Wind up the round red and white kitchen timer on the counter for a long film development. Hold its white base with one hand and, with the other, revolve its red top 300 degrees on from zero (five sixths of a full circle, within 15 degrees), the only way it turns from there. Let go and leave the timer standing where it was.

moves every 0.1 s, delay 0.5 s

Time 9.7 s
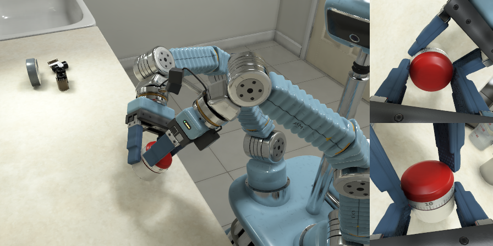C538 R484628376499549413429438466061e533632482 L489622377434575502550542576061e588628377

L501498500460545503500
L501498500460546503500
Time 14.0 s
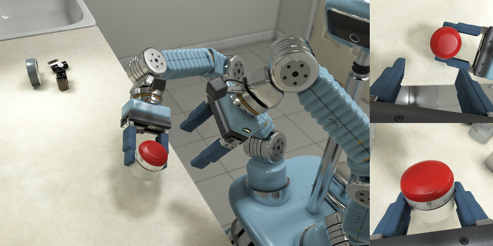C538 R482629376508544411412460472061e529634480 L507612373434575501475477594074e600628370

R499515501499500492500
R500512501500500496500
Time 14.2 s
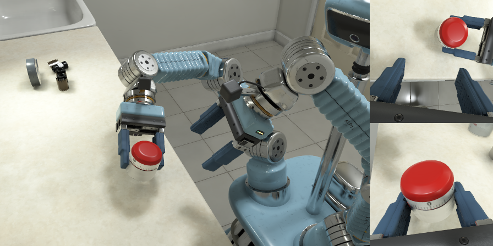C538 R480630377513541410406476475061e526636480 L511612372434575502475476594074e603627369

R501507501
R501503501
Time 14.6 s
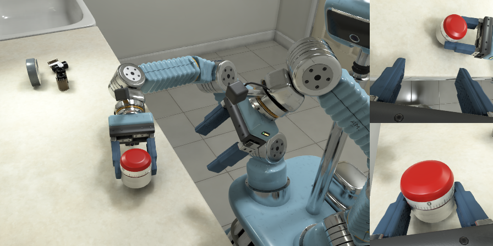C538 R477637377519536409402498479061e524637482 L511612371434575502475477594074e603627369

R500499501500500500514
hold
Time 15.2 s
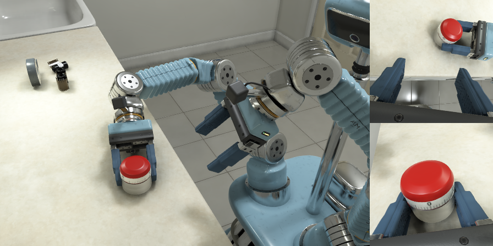C538 R477640377520536409402500479061e524637482 L511612371434575502475477594074e603627369

R498491516500500500500
R495483531
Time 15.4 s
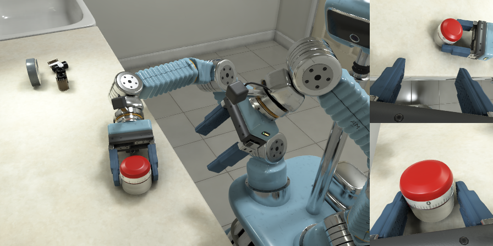C538 R477640377520536409402500479075e524637483 L511612371434575502475477594074e603627369

R493476541
R491470547
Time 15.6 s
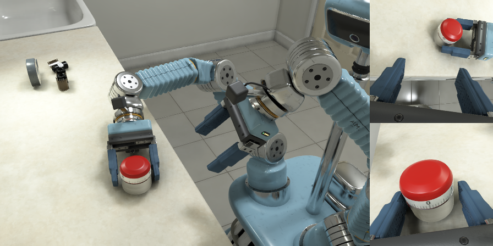C538 R477640377520536409402500479082e524637482 L511612371434575502475477594074e603627369

R492471545
R494476536
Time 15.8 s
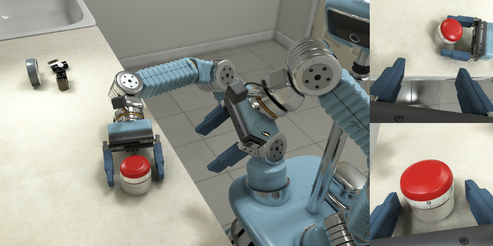C538 R477639379520537409402500479094e524637484 L511612371434575502475477594074e603627369

R497484524
R499492511
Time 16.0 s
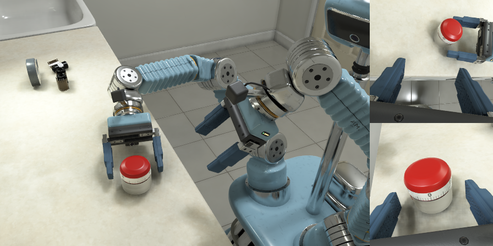C538 R475636385520536409402500479094e525636487 L511612371434575502475477594074e603627369

R500496504
hold
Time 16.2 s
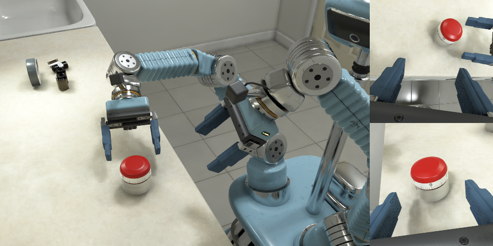C538 R473630394519536409402500479094e525636489 L511612371434575502475477594074e603627369

hold
hold
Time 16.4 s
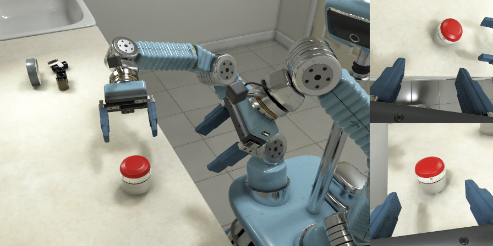C538 R472626401519536409402500479094e525636490 L511612371434575501475477594074e603627369

hold
hold
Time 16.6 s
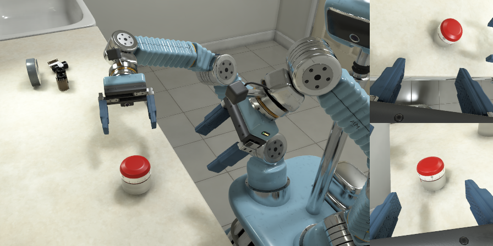C538 R471625403519536409402500479094e525636490 L511612371434575501475477594074e603627369

hold
hold
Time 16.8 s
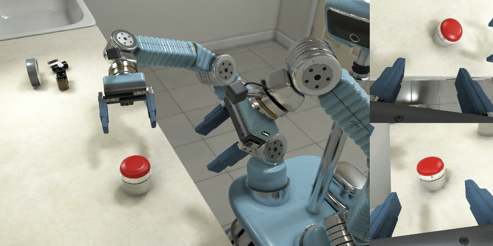C538 R471625403520536409402500479094e525637490 L511612371434575502475477594074e603627369

hold
hold
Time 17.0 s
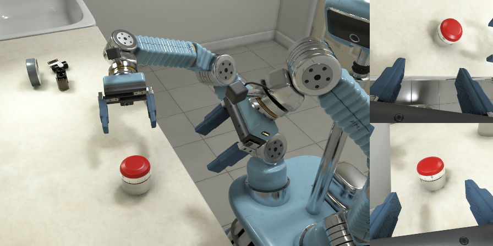C538 R471625403520536409402500479094e525637490 L511612371434575502475477594074e603627369

hold
hold
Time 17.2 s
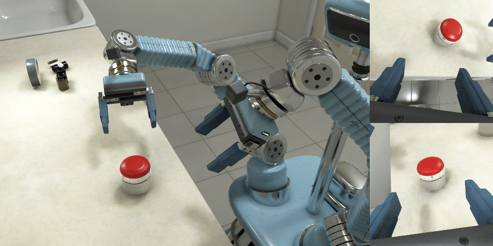C538 R471625403520536409402500479094e525637490 L511612371434575502475477594074e603627369

hold
hold
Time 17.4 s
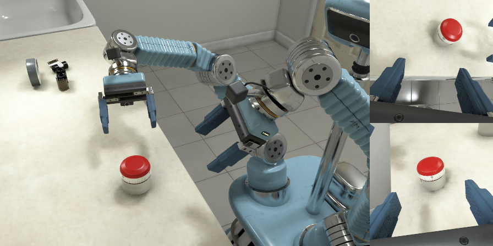C538 R471625403520536409402500479094e525637490 L511612371434575502475477594074e603627369

done
